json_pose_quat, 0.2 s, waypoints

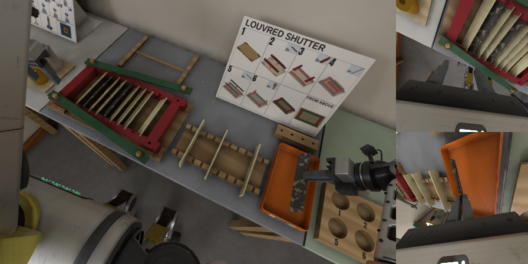R 372 -513 961, 3 50 -87, -5 -87 -50, 5. L 354 322 1043, 0 0 -100, 16 -99 0, 60. Base. Camera 127 -220 1486, 45 11 -89, 34 -94 6
{"right": {"position": [0.372, -0.513, 0.961], "rotation": [0.258, -0.966, 0.027, -0.008], "gripper": 0.005}, "left": {"position": [0.354, 0.322, 1.043], "rotation": [0.002, 0.997, 0.081, 0.001], "gripper": 0.060}, "base": [0.000, 0.000, 0.000]}

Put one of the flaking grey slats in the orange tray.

{"right": {"position": [0.377, -0.532, 0.920], "rotation": [0.262, -0.965, 0.025, -0.007], "gripper": 0.000}, "left": {"position": [0.354, 0.322, 1.042], "rotation": [0.000, 0.997, 0.076, -0.002]}}
